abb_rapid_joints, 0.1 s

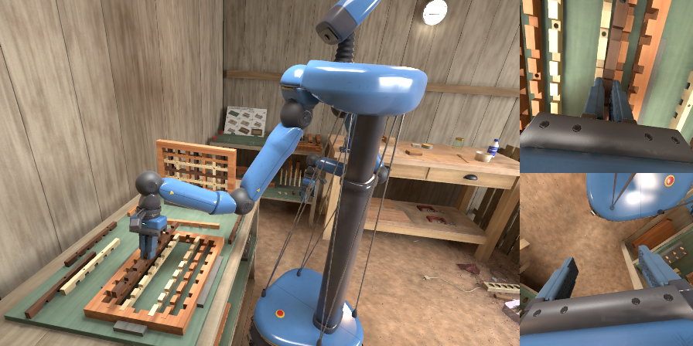R joints -9 -42 138 0 -96 8, 185 -200 800, 0 0 -100, 0 100 0, 94. L joints 65 27 91 -10 -111 -132, 265 707 918, -10 19 -98, 88 47 0, 13. Torso joints 659. Base. Camera -377 1008 1472, 56 -74 -38, -78 -62 6
T_ROB_R: MoveAbsJ [-8.6,-41.8,137.6,0.0,-95.7,8.5], vmax, fine, tool0;
T_ROB_R: g_MoveTo 94.0;
T_ROB_L: MoveAbsJ [65.3,27.1,91.3,-10.2,-110.6,-131.6], vmax, fine, tool0;
T_ROB_L: g_MoveTo 13.3;
Set_torso [659.5];
Set_base [0.0,0.0,0.0];

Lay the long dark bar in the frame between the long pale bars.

T_ROB_L: MoveAbsJ [68.5,22.2,96.9,-10.0,-111.0,-133.5], vmax, fine, tool0;
T_ROB_L: g_MoveTo 0.3;
Set_base [0.0,-0.1,0.0];
